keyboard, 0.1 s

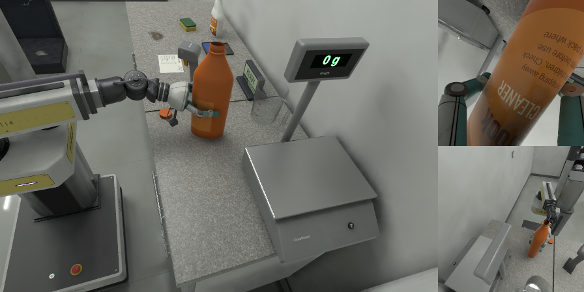R 45 530 614, 98 20 2, -3 1 100, 83, tips 0 -44 149, 44 30 146, -43 28 146. Camera 660, 9 77 63, 99 -12 0

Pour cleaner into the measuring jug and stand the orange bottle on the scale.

> x16
